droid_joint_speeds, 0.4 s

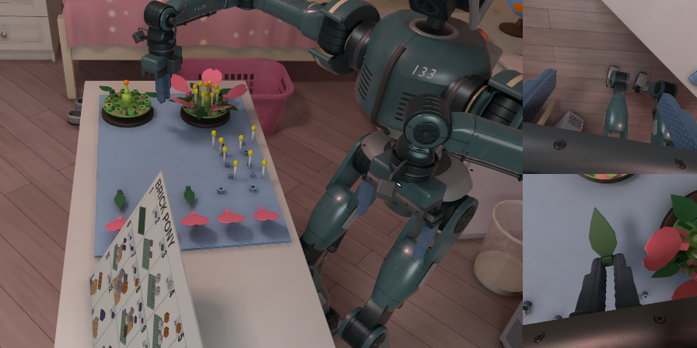R joints 100 86 -100 99 -87 90 79, 385 -481 127, 0 4 -100, -91 -40 -1, 10. L joints 119 57 -101 110 -70 97 -127, 409 252 257, 0 0 -100, 0 -100 0, 110. Torso joints 360. Base. Camera 1037 584 858, -55 -57 -61, -77 63 10

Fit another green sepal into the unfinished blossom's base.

[-0.14, 0.04, 0.09, -0.72, -0.05, -0.05, 1.17, 1.00, 0.00, 0.00, 0.00, 0.00, 0.00, 0.00, 0.00, 0.00, 0.000, 0.000, 0.000, 0.000]
